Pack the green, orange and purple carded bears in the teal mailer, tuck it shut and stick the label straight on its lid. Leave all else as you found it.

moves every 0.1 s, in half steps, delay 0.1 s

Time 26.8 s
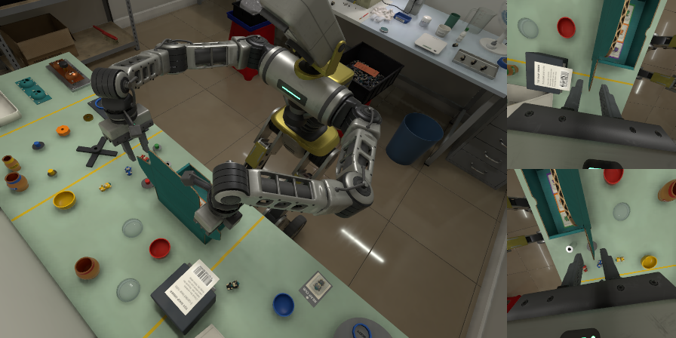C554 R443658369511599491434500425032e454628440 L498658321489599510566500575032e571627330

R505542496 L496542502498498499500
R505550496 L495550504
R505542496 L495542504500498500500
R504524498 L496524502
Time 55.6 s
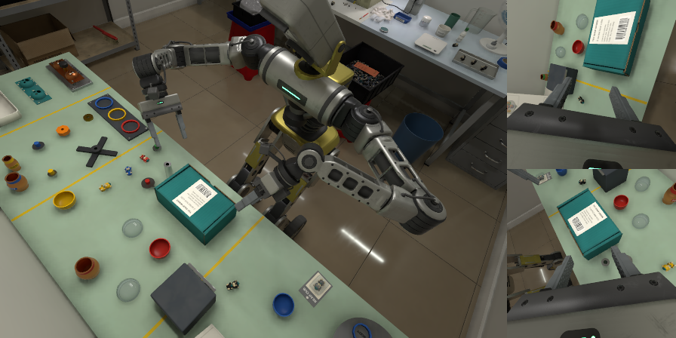C554 R460665388534574442414500450070e447656485 L516666340437574478550561561070e617635326

hold
hold
hold
hold
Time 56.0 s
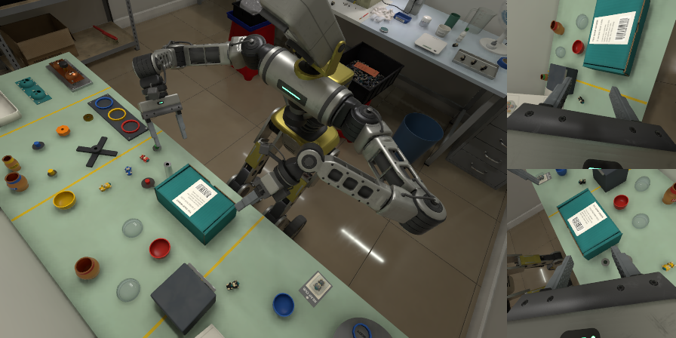C554 R460665388534574442414500450070e447656485 L516666340437574478550561561070e617635326

hold
hold
hold
hold
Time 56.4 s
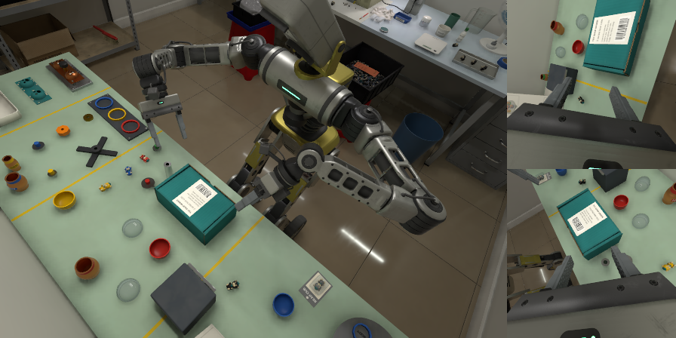C554 R460665388534574442414500450070e447656485 L516666340437574478550561561070e617635326

done
